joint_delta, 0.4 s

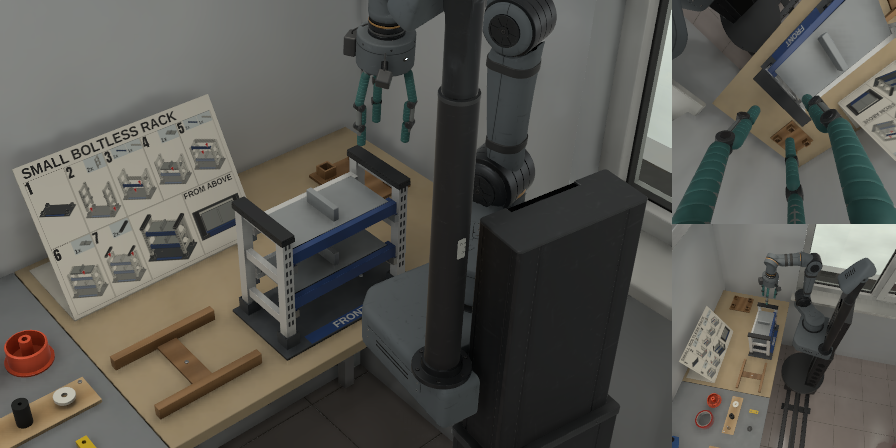R joints 42 -64 -10 106 -30 97 -15, 398 -19 321, 6 0 -100, -14 99 0, 75. Torso joints 760. Base. Camera -937 861 1311, 69 -40 -60, -51 -86 -1

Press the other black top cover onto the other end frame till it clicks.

R493510505423454601449500
